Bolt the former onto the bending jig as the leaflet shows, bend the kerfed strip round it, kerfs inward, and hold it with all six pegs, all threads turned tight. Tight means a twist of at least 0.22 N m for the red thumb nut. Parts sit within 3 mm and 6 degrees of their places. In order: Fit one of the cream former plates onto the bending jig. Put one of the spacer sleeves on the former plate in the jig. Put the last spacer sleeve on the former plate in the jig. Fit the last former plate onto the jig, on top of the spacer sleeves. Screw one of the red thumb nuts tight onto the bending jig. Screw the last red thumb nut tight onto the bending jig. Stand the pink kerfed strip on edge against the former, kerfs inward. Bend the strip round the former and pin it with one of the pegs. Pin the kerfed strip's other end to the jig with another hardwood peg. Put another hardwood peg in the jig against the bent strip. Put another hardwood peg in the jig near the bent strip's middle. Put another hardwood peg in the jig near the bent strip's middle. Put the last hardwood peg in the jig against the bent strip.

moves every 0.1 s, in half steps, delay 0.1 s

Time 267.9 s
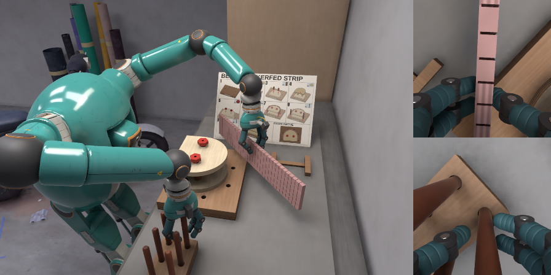C533 R477663383500600500580500560022t500480645i512519646m488519646e416573349 L532654464504599490409500460006t500513645i512490646m488490647e491575531

L482502478500532500500
L482504481500530500500
L482502481500530500500
L482504481500530500500e500502486
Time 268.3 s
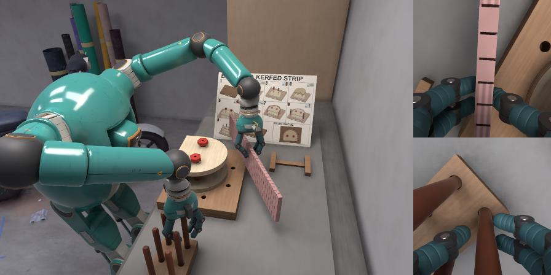C533 R477663383500600500580500560022t500480645i512519646m488519646e416573349 L528655460502599489402500483006t500513645i512490646m488490647e491577529

L482504481500528500500
L485502484500526500500
L486502488500524500500
L486502488500520500500
